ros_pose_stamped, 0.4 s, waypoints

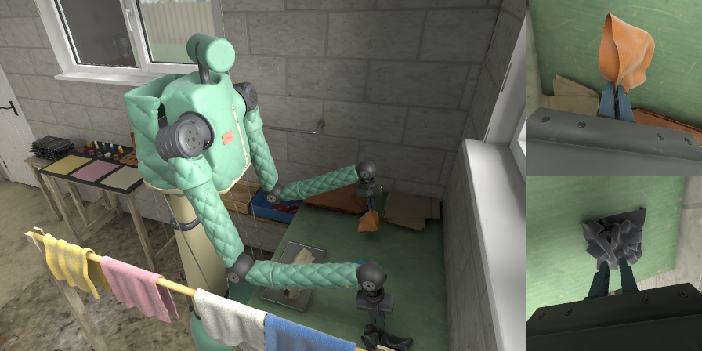R 819 -302 938, 24 -4 -97, 97 0 24, 18. L 720 285 980, 25 0 -97, -97 1 -25, 5. Base. Camera 769 -1052 1974, -36 77 -53, 92 39 -6
right_pose: {position: {x: 0.8190, y: -0.3016, z: 0.9376}, orientation: {x: 0.702, y: 0.701, z: 0.073, w: 0.099}}
right_gripper: {position: 0.0179}
left_pose: {position: {x: 0.7204, y: 0.2849, z: 0.9804}, orientation: {x: -0.698, y: 0.705, z: -0.089, w: 0.088}}
left_gripper: {position: 0.0045}
base: {forward: 0.0000, left: 0.0000, turn_left: 0.000}

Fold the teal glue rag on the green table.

right_pose: {position: {x: 0.8191, y: -0.3022, z: 0.9374}, orientation: {x: 0.702, y: 0.701, z: 0.073, w: 0.099}}
left_pose: {position: {x: 0.7318, y: 0.2920, z: 0.9325}, orientation: {x: -0.702, y: 0.709, z: -0.048, w: 0.047}}
left_gripper: {position: 0.0041}
base: {forward: 0.0003, left: 0.0001, turn_left: 0.000}
